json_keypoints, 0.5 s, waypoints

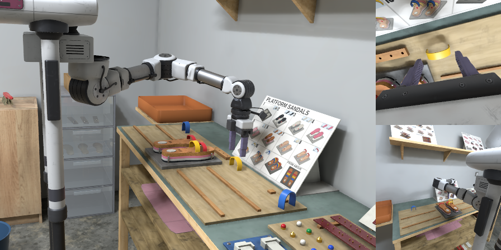R 745 -150 78, 0 -1 -100, 0 -100 1, 71. Base. Camera 50 -1341 508, 37 90 -25, 93 -37 6
{"arm": {"points": [745.1, -149.5, 198.3, 744.6, -104.7, 78.0, 744.6, -195.8, 78.6]}, "base": [0.0, 0.0, 0.000]}

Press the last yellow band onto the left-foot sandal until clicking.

{"arm": {"points": [743.7, -150.4, 171.7, 743.4, -104.6, 51.8, 743.4, -195.8, 51.6]}, "base": [-0.2, 0.1, 0.000]}
